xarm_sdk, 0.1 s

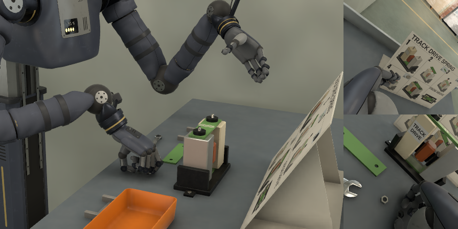R 415 -119 -4, 0 0 -100, 95 33 0, 11, tips 17 28 106, 17 66 107, 6 43 73, -10 40 65, -21 39 59. L 577 125 265, 27 -90 -33, -81 -40 44, 96, tips 15 12 123, 21 -106 124, 4 -106 125, -13 -107 122, -28 -104 102. Base. Camera 1103 -1195 585, -46 83 -32, 87 50 3
right.set_servo_cartesian([414.8, -119.3, -4.3, 180.0, 0.2, 109.0])
right.set_gripper_position(101)
right.move_thumb(17.2, 28.0, 106.2)
right.move_index(17.4, 65.7, 107.3)
right.move_middle(6.3, 43.2, 73.5)
right.move_ring(-10.0, 40.3, 65.0)
right.move_little(-21.5, 39.5, 58.7)
left.set_servo_cartesian([577.0, 124.8, 264.5, 126.8, -56.8, -15.4])
left.set_gripper_position(850)
left.move_thumb(15.0, 12.0, 123.1)
left.move_index(21.1, -105.6, 124.2)
left.move_middle(4.0, -106.2, 125.3)
left.move_ring(-12.6, -106.9, 121.5)
left.move_little(-28.2, -104.4, 102.2)
base.move(0.0, 0.0, 0.0)

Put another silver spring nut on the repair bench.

right.set_servo_cartesian([415.1, -117.8, 3.6, 179.5, 0.0, 109.0])
right.set_gripper_position(182)
right.move_thumb(16.2, 20.0, 107.2)
right.move_index(16.4, 74.7, 108.3)
right.move_middle(6.3, 43.2, 74.1)
right.move_ring(-10.1, 40.4, 66.2)
right.move_little(-21.4, 38.7, 59.3)
left.set_servo_cartesian([577.2, 124.8, 264.4, 126.8, -56.8, -15.4])
base.move(-0.1, 0.0, 0.0)
